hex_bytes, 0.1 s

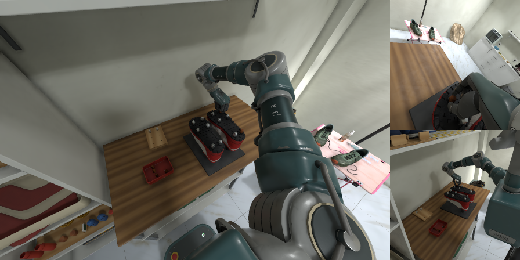R 145 486 565, 0 100 0, 87 0 -49, 6, tips 15 32 124, 15 61 126, 6 44 74, -10 41 66, -22 39 60. Base. Head -30 49. Camera 678, 0 76 65, 100 0 0

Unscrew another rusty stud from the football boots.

800800800800800800FFF80D8797D08147757C880080080080080080080A80E7F3800800800800800
